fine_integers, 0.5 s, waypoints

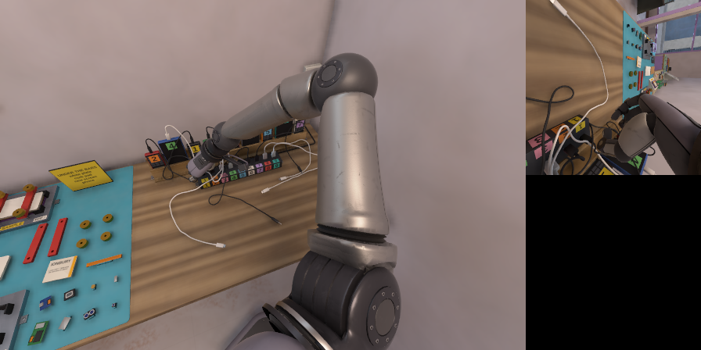R 541 -223 968, 49 -24 -84, 15 97 -19, 9, tips 15 24 91, 15 55 92, 6 37 62, -8 33 56. Base. Head -45 51. Camera 104 -56 1487, 45 -44 -78, -70 -71 0
54102,-22328,96779,1290,25950,-3039,945,1475,2361,9085,1485,5466,9152,565,3664,6183,-822,3335,5580,0,0,0,-7807,8918

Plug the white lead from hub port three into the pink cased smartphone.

44483,-14761,92936,-7416,32475,-2508,962,1494,2271,9085,1486,5472,9149,565,3666,6194,-820,3335,5591,-3,0,-3,-7778,8920
